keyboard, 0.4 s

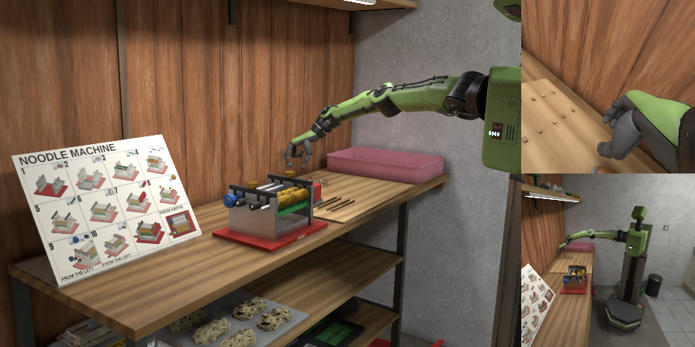R 137 387 1883, -14 97 -21, -94 -7 33, 34, tips 15 22 124, 24 71 125, 6 71 125, -10 40 66. Base. Camera 469, 0 22 98, 100 0 0

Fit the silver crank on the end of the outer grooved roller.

> d35 r44 w17 i5 q7 l9
